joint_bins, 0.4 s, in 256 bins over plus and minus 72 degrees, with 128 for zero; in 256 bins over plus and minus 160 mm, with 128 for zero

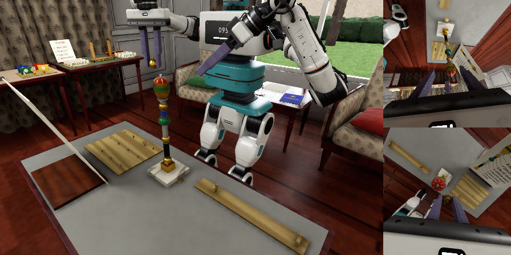R joints 108 11 -82 69 103 -107 -147, 497 -43 447, -1 0 -100, 47 -88 0, 29. L joints 53 44 -14 116 95 -98 -13, 443 150 451, 25 -68 -69, 94 34 0, 80. Torso joints 361. Camera 966 573 604, -64 -60 -48, -68 73 -1

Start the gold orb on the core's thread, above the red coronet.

128 113 127 111 126 129 125 1 128 128 128 128 128 128 128 158 129
